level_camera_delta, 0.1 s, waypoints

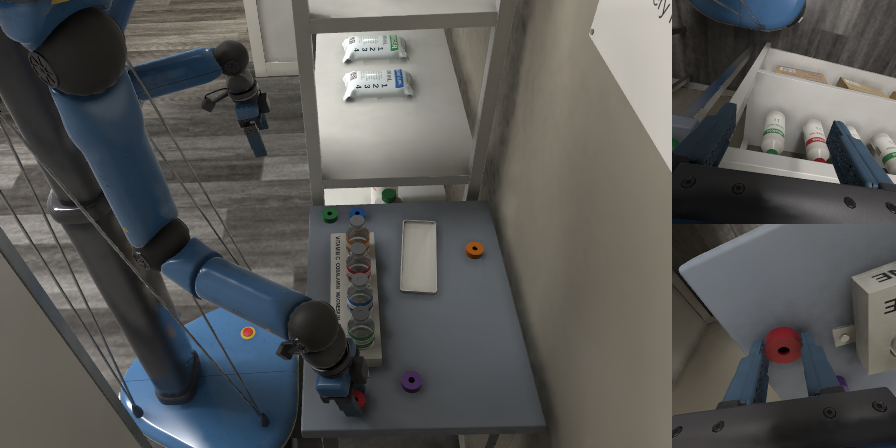R -8 942 464, 25 97 -5, 17 0 99, 36. L -219 869 1108, 15 99 1, -4 0 100, 94. Base. Camera 962, -3 73 68, 100 4 0

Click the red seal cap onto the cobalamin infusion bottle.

R501452503501500500464 L500500500 B499500500
